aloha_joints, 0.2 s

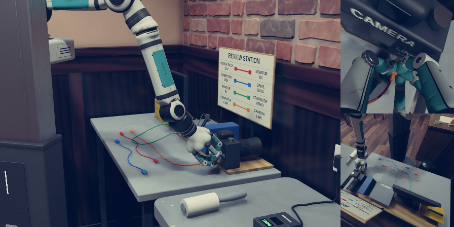R joints 92 78 83 -55 -27 138, 129 -655 50, 36 -54 -76, -93 -24 -27, 7, tips 0 -11 140, 7 -3 138, 7 7 139, -3 13 141, -12 -9 142. Torso joints 872. Base. Camera -1182 -823 550, 94 24 -24, 25 -97 -1
[1.610, 1.362, 1.457, -0.968, -0.474, 2.411, 0.04, 0.000, -0.011, 0.140, 0.007, -0.003, 0.138, 0.007, 0.007, 0.139, -0.003, 0.013, 0.141, -0.012, -0.009, 0.142, 0.872, 0.000, 0.000, 0.000]

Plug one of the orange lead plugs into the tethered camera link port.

[1.606, 1.365, 1.448, -0.971, -0.470, 2.421, 0.00, 0.000, 0.001, 0.131, -0.009, 0.003, 0.125, -0.005, -0.007, 0.125, 0.007, -0.010, 0.122, 0.011, 0.005, 0.123, 0.872, 0.000, 0.000, 0.000]
